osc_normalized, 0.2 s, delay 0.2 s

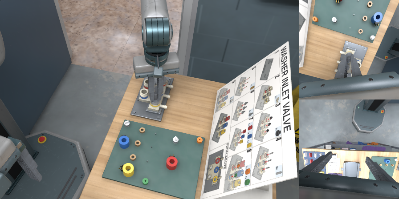R 475 -278 238, 0 0 -100, 0 100 0, 128. L 582 214 65, 0 0 -100, -85 -53 0, 13. Camera 777 -346 776, -23 59 -78, 93 36 0

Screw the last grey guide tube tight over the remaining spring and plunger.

[0.000, 0.000, 0.000, 0.000, 0.000, 0.000, -1.00, 0.000, 0.000, 0.000, -0.001, 0.000, -0.664, 1.00]
